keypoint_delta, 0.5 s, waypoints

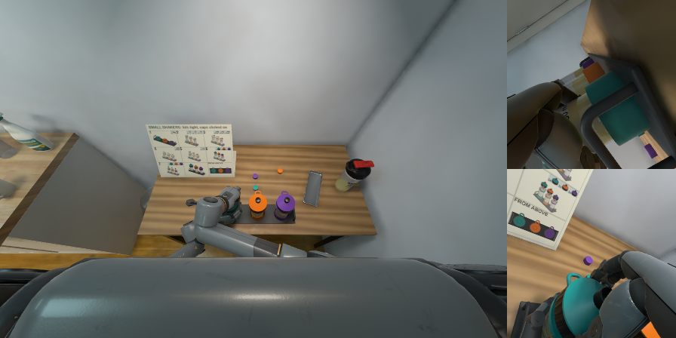R -101 689 261, 2 100 -1, 44 0 90, 70, tips 16 2 124, 27 89 125, 6 87 123, -14 43 57. L -90 777 289, 38 14 91, -92 1 39, 24, tips 18 -22 122, 25 -68 123, 6 -58 121, -14 -66 120. Base. Head 0 58. Camera 1650, 0 85 53, 100 0 0

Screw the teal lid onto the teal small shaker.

R500499501496498487500502506t500494500i501506500m500507500r500500501 L500501499513499495486499507t502461486i498523494m500501499r500503499 B500500500
